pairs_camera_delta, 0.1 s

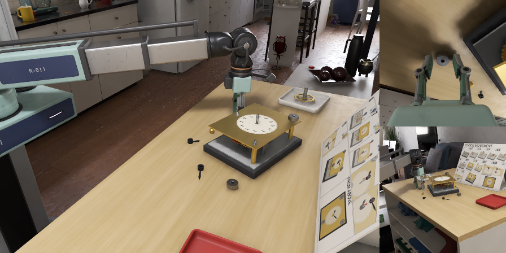R 154 -41 1010, 1 87 49, 6 49 -87, 42. Base. Camera 489, -1 -87 -50

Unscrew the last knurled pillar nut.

position x=-1 y=-36 z=-21 | base forward=+0 left=+0 turn_left=+0.0
